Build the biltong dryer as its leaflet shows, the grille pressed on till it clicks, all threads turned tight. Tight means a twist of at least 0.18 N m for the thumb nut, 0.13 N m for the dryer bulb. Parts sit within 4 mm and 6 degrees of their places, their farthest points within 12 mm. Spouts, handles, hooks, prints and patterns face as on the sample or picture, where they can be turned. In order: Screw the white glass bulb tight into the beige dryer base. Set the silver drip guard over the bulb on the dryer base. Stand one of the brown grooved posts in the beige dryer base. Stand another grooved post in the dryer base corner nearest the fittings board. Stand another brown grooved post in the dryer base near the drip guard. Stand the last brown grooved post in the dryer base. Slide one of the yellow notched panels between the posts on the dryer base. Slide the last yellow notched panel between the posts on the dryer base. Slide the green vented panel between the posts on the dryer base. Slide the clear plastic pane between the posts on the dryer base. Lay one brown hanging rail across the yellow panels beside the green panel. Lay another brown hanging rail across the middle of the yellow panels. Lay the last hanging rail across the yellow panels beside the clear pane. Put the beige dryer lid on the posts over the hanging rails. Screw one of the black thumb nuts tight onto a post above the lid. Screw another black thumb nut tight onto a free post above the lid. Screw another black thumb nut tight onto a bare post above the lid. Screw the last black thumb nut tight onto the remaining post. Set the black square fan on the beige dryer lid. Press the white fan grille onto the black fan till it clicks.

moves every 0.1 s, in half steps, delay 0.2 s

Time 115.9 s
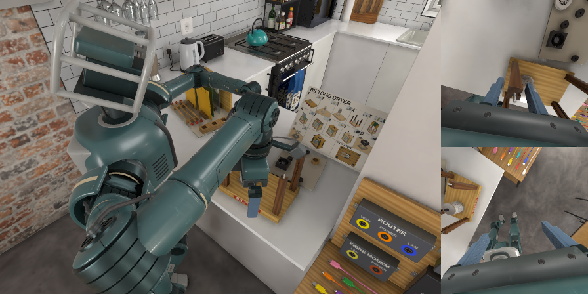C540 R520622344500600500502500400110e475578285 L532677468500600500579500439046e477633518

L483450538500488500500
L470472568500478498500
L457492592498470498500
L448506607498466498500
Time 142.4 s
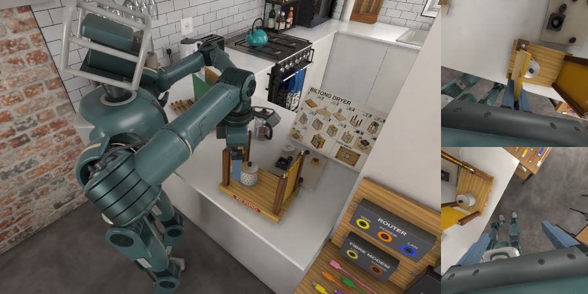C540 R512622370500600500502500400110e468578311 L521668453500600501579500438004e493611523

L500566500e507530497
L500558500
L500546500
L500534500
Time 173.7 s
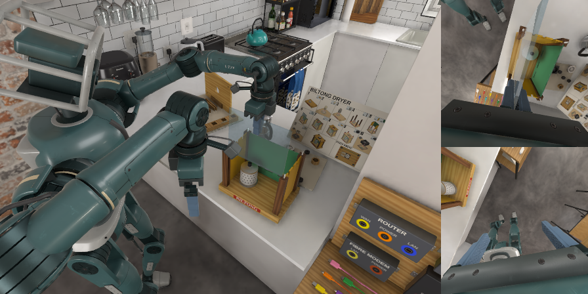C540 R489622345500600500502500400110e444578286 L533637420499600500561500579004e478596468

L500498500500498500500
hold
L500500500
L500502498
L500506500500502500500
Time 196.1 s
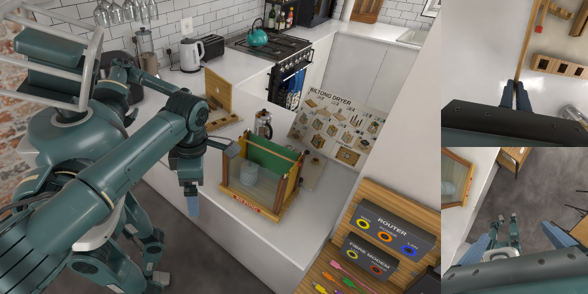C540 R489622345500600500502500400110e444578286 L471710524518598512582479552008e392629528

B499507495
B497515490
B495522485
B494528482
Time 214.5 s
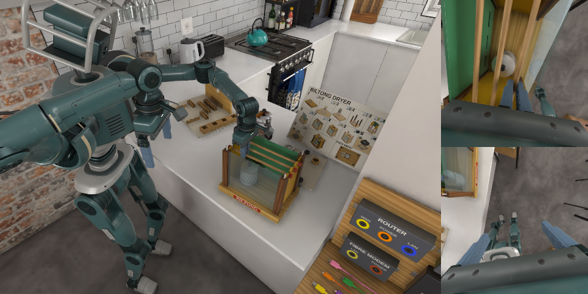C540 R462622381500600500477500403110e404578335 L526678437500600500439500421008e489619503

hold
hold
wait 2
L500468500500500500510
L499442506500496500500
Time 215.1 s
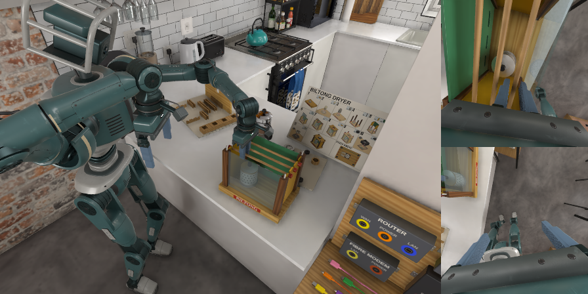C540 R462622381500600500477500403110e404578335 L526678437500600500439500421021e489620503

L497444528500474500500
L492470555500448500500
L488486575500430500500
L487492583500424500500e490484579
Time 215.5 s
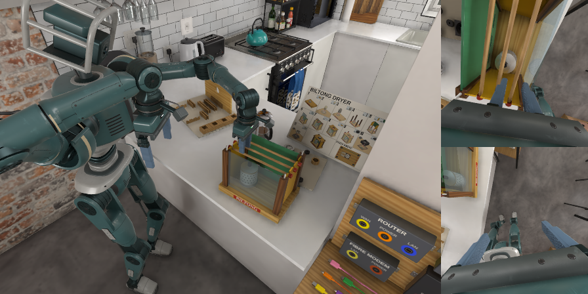C540 R462622381500600500477500403110e404578335 L526670439501600500445500417031e488615505

L487496583500422502500
L487500581500420502500
L487500581500420502500
L489500581500422500500
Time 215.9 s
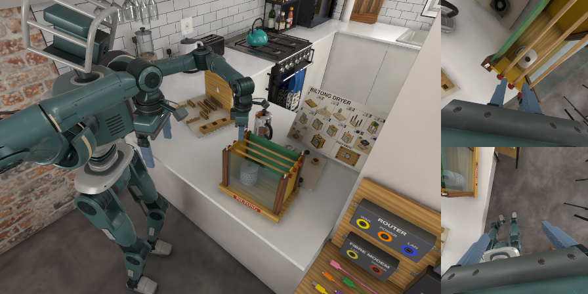C540 R462622381500600500477500403110e404578335 L524667455501600500494500400031e486613521

L489500583500422500500
L487500583500420500500
L487500581500420502500e464496567
L487502581500422502500
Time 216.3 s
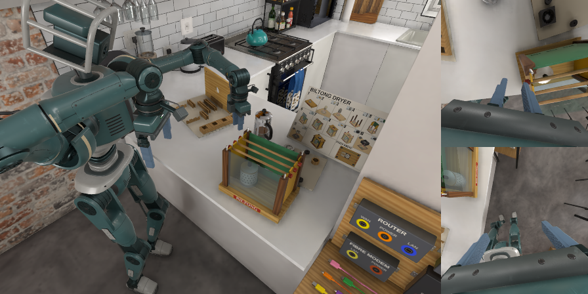C540 R462622381500600500477500403110e404578335 L521667475501600500555499417031e479613541

L487502581500422502500
L489502581502420500500
L489504583502420500500
L487504581500422500500
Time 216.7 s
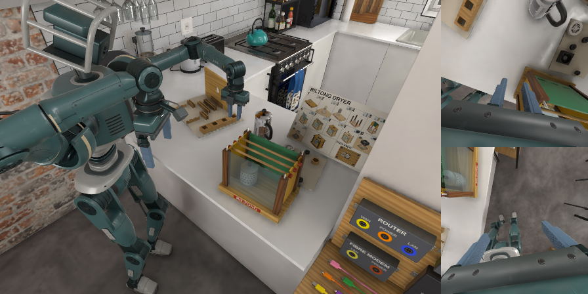C540 R462622381500600500477500403110e404577335 L518668490500600499589500454031e473613551

L487504581500422500500
L487502581500422500500
L489502583500422500500
L489502581500422500500e453504536
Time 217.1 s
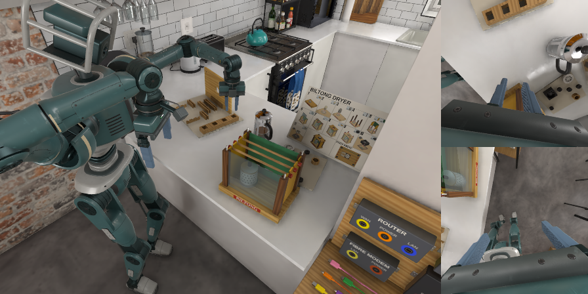C540 R462622381500600500477500403110e404578335 L516668509500600500599500517031e461616564

L487504581500422502500
L487504581500422502500
L487504583500422500500
L489504581502420500500
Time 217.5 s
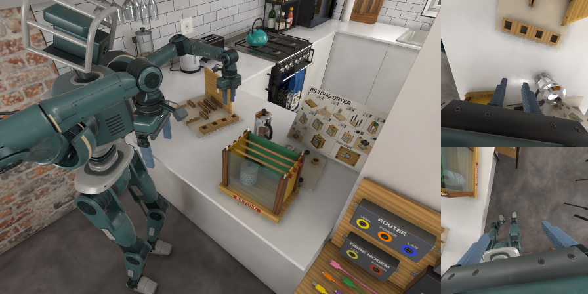C540 R462622381500600500477500403110e404578335 L513669527500600499574500567031e451618572

L489504581502422500500
L489504581500422500500
L487502581500422500500
L487502581500422500500
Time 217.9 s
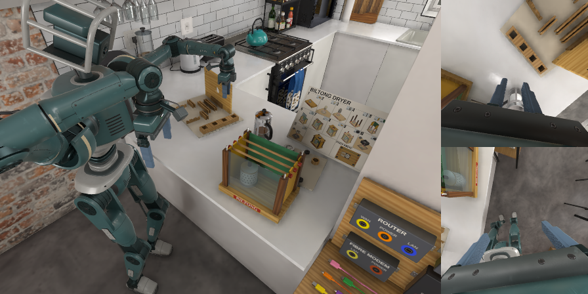C540 R462622381500600500477500403110e404578335 L511670544500600500526500597031e441622577

L487504583500422500500
L489504583500422500500
L489504581502422502500
L489504581502420502500
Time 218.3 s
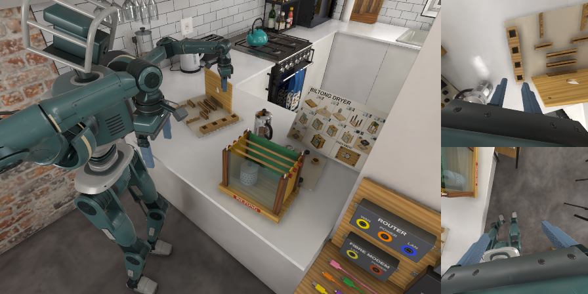C540 R462622381500600500477500403110e404578335 L508670561501600499469501595031e434624579

L487504581500422500500
L487504581500422500500
L487504583502422500500
L489502581502422500500
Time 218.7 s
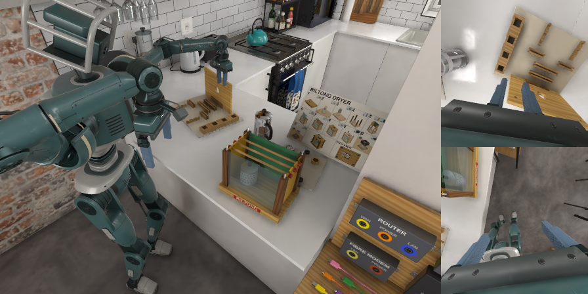C540 R462622381500600500477500403110e404578335 L506671579500600500422500563031e430626580

L489502581500422500500
L489504581500422500500
L487504581502422500500
L487502581502424500500
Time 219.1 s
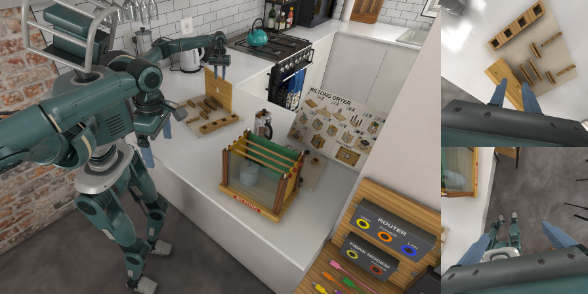C540 R462622381500600500477500403110e404578335 L503672596500600500401500511031e430625580

L488502577500426500500
L492502570500434500500
L494502544502458500500
hold
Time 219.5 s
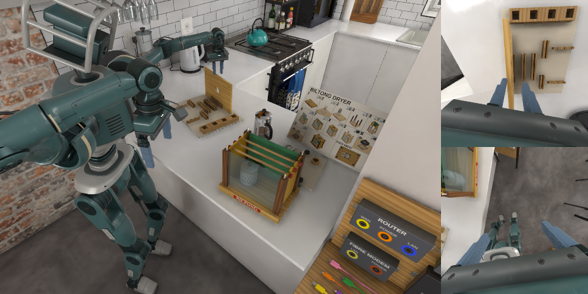C540 R462622381500600500477500403110e404578335 L500672612500600499410500457031e434625579

hold
hold
hold
L500520500
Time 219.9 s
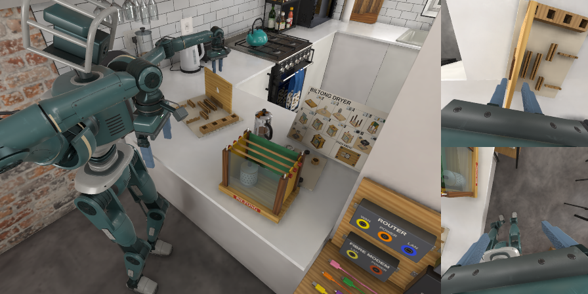C540 R462622381500600500477500403110e404578335 L500672616500600500416500446031e435624579

L498540500
L498548500
L500542500498498500500
L500526500
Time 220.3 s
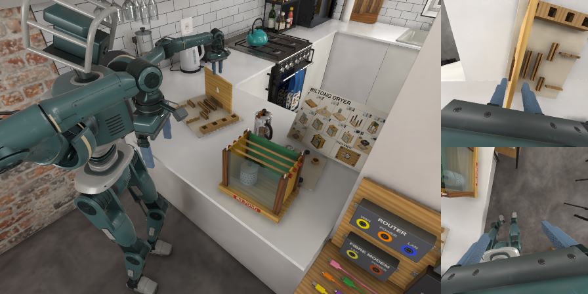C540 R462622381500600500477500403110e404578335 L500678616500600501415500447031e434625579

L500510500500500500500
L500500500
L500498500500500500469
hold
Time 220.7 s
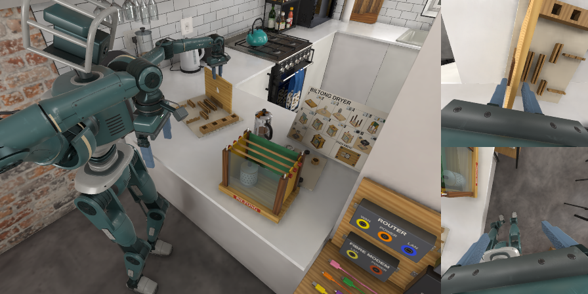C540 R462622381500600500477500403110e404578335 L500682616500600500416500446031e434625579

hold
hold
hold
hold
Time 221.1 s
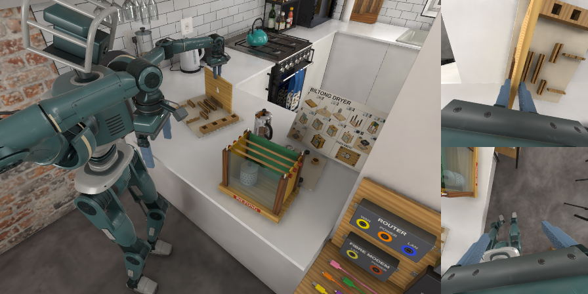C540 R462622381500600500477500403110e404578335 L500682616500600500416500446011e434625579

hold
hold
L500470498
L503442494
L512430468
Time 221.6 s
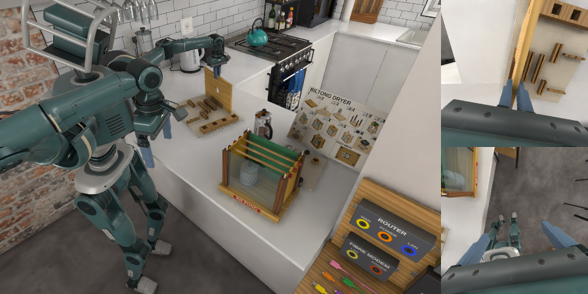C540 R462622381500600500477500403110e404578335 L500680616500600500416500446011e434625579

L521432439
L527438417
L529444406
L526448401
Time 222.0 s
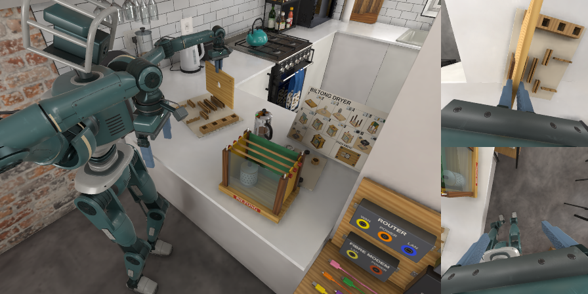C540 R462622381500600500477500403110e404577335 L504667605500600500416500446011e434624579

L520448400
L516446399
L514446399
L508446398
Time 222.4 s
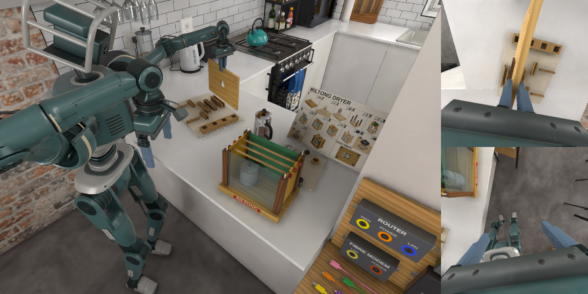C540 R462622381500600500477500403110e404577335 L508656585500600500416500446011e436623579

L502446401
L497448406
L492450409e521476487
L488450408e514460488
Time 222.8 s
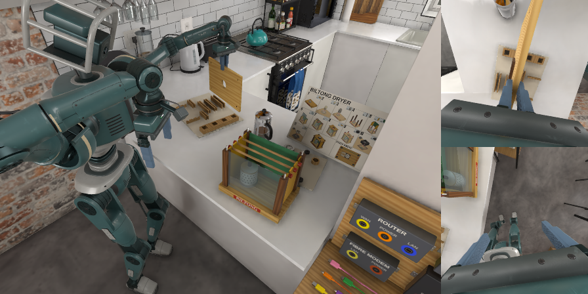C540 R462622381500600500477500403110e404577335 L509645564500600500416500446011e441621577

L483446405500502500500e512452488
L475444402e513452486
L469444403e513450484
L464446406e513452482
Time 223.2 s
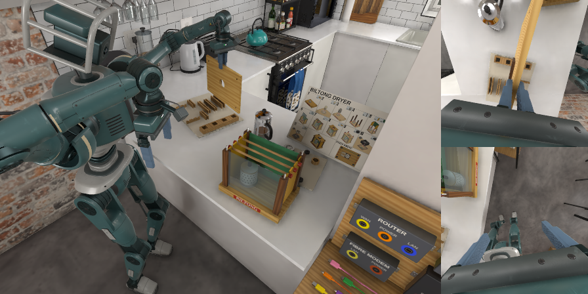C540 R462622381500600500477500403110e404578335 L505634544500600500416500446011e444612574

L462446408e512450480
L464454418e508450479
L467462433e503456482
L471468444e495452483
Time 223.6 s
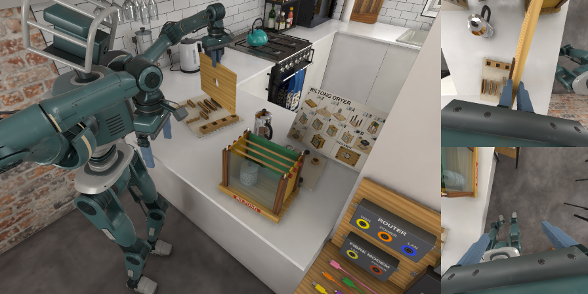C540 R462622381500600500477500403110e404578335 L498624525500600501416500446011e447602570

L469468446e475426479
L466464441e457404470
L467466447e457412468
L481480472e473452479
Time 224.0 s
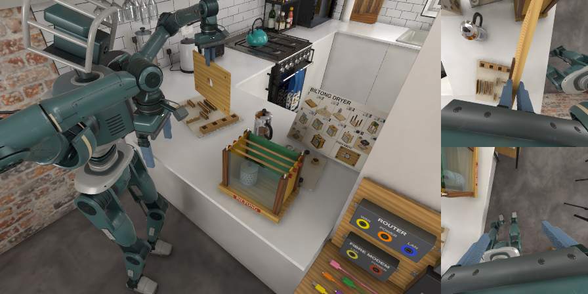C540 R463622381500600500477500403110e404577335 L491617513500600500416500446011e442587565

hold
L502500502
hold
B501499497
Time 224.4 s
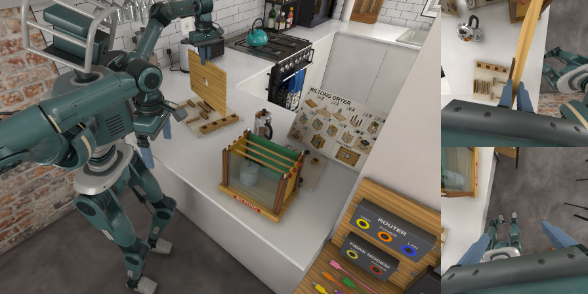C540 R462622381500600500477500403110e404578335 L489615510500600500416500446011e439581563

B506499485
B514498468
B521496451
B526494440
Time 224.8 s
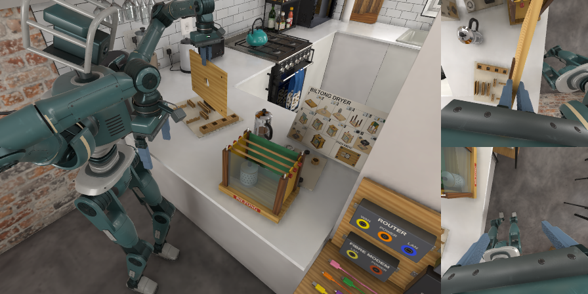C540 R461621377500600500473500404110e401578333 L493615505500600500413500450011e446581559

B527494437
L498496498 B524495443
B518497456
B511498474
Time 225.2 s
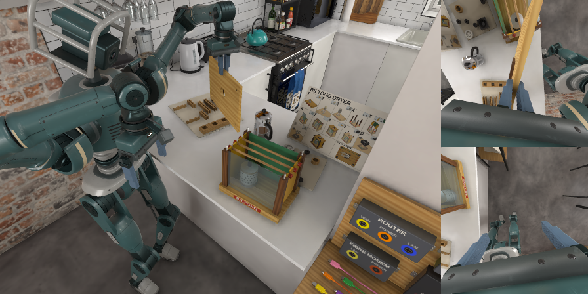C540 R457622359500600500456500410110e390578327 L511615480500600501406500466011e474581542

B505500487
B506501484
B513501468
B522501450
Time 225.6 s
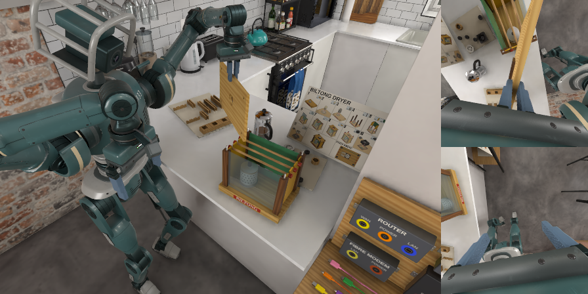C540 R455622355500600500451500413110e387578326 L515615472500600500404500471011e481581537

B527502439
B528502437
B524501443
B518501457
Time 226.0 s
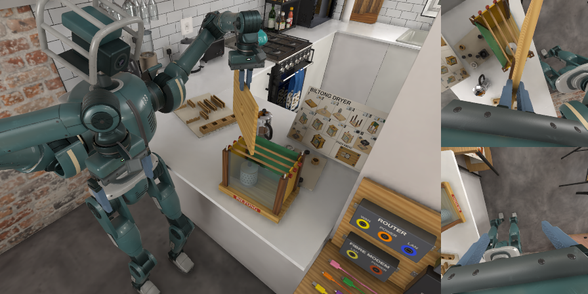C540 R449622342500600500437500422110e376578326 L528615447500600500401500488011e506581517

B510501475
hold
hold
hold
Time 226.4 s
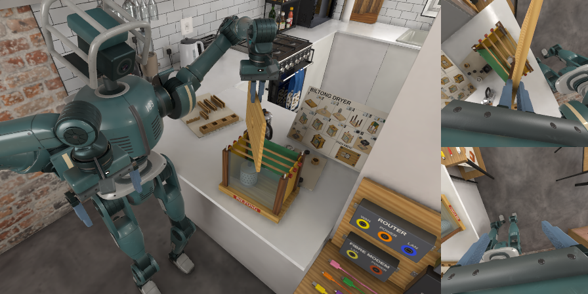C540 R445622336500600501431500428110e371578326 L533615434500600501400500496011e516581505

hold
hold
hold
hold
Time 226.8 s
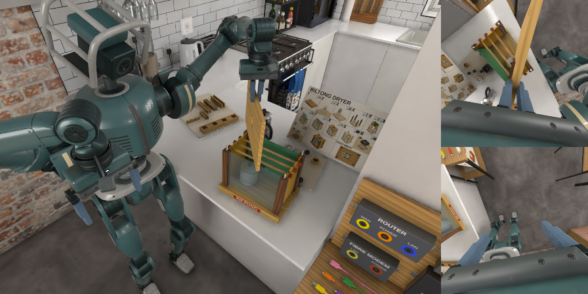C540 R445622336500600500431500428110e371578326 L532615435500600500400500496011e516581506

L509502508500532500500e522530502
L521506516500564500500e542560502
L529510521500576500500e540564505
L529508521500576500500e521542508
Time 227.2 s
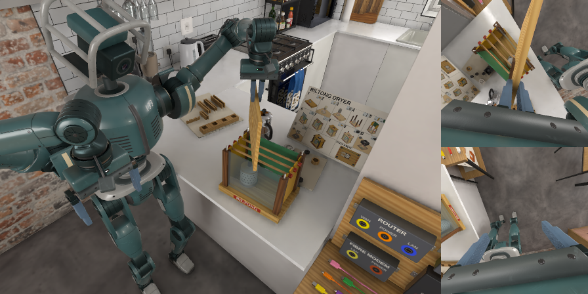C540 R444622336500600500431500428110e371578326 L534616436500600500402500519011e520587506

L525506521500578500500e510528510
L523506518498578500500e506524511
L525508517491574494500e503530519
L526508515483568491500
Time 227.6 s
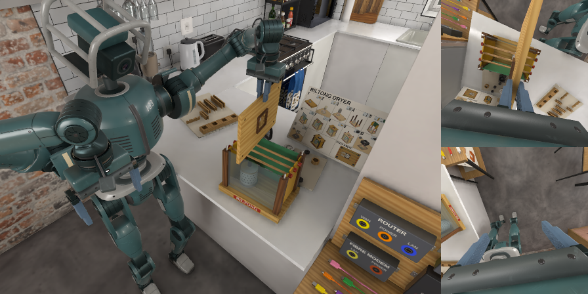C540 R444622337500600500431500428110e371577326 L540618441500600500427500568011e523595507

L523504510476562488500
L519502506470558486500
L518502503466554488500
L516504503463552489500
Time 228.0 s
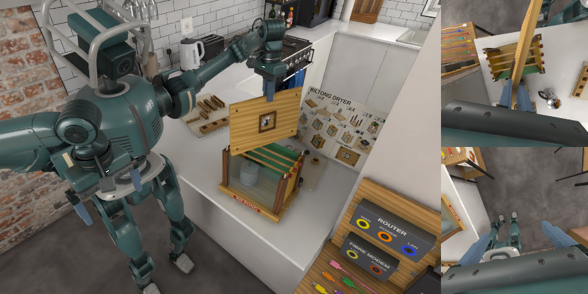C540 R444622337500600500431500428110e371578326 L545619443505598482466518592011e523605514

L513504504463548493500
L509506504466544496500
L508512503467540500500
L508520503467538504500
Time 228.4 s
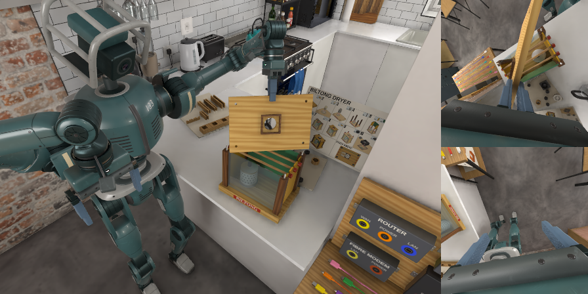C540 R445622337500600500431500428110e371578326 L548621444499590456501544590011e520617521

L507524505468538506500
L505524505468538506500
L505522505468538508500
L505522507470536509500
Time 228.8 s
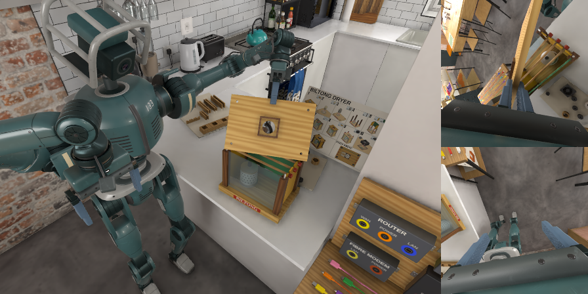C540 R445622337500600500431500428110e371578326 L549626445481578440522563574011e518625525

L504522509472534511500
L504526509473532513500
L507534507473526515500
L507544507471518517500
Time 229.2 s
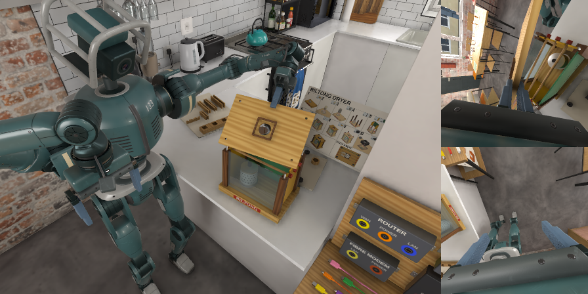C540 R444622337500600500431500428110e371578326 L550631446458561433532579552011e518626525

L509554508470510521500
L513560508469504523500
L515560509469502523500
L515560509469502523500
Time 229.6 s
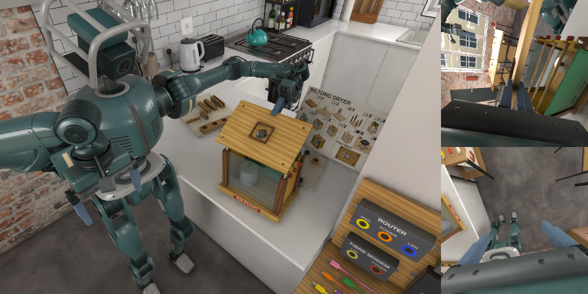C540 R444622337500600500431500428110e371578326 L552642448444539427524592531011e517627525

L514558511469500525500
Re498500500 L514558511469500523500e531496465
L512556510474500518500e534506459
L511558508477500516500e535516453
